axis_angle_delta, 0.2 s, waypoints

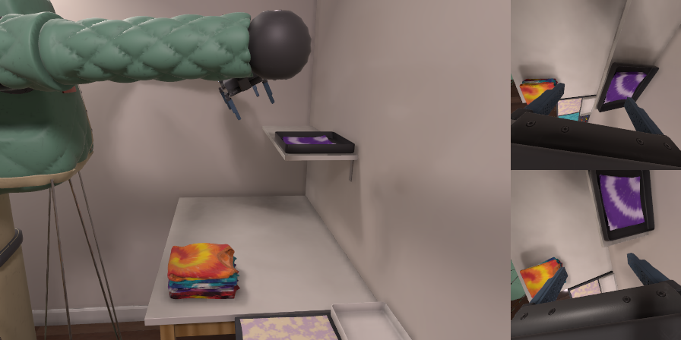R 666 140 1343, 45 16 -88, 89 -7 45, 110. L 673 423 1342, 40 -26 -88, 90 -8 43, 110. Base. Camera 442 -1033 1472, 19 94 -27, 98 -19 2

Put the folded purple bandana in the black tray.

done
